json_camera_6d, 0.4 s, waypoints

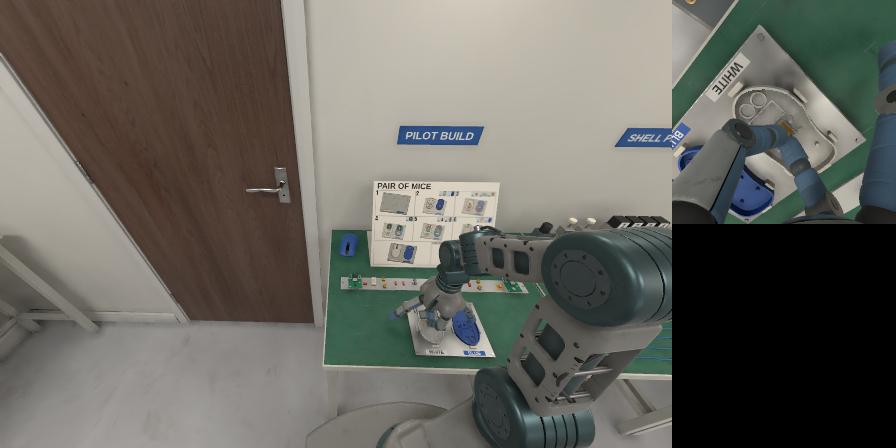R 270 267 720, 0 76 64, 2 -64 76, 0, tips 0 -8 157, 110 0 148, 0 7 158, -110 0 148. Base. Camera 708, 0 -76 -64
{"arm": {"position": [0.270, 0.267, 0.720], "rotation": [-1.000, -0.015, 0.018, 0.024, -0.644, 0.765], "gripper": 0.000, "thumb": [0.000, -0.008, 0.157], "index": [0.110, 0.000, 0.148], "middle": [0.000, 0.007, 0.158], "ring": [-0.110, 0.000, 0.148]}, "base": [0.000, 0.000, 0.000]}

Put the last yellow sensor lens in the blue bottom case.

{"arm": {"position": [0.270, 0.261, 0.713], "rotation": [-1.000, -0.015, 0.019, 0.024, -0.644, 0.764], "gripper": 0.009, "thumb": [0.000, -0.016, 0.157], "index": [0.120, 0.000, 0.141], "middle": [0.000, 0.016, 0.157], "ring": [-0.120, 0.000, 0.141]}, "base": [0.000, 0.000, 0.000]}
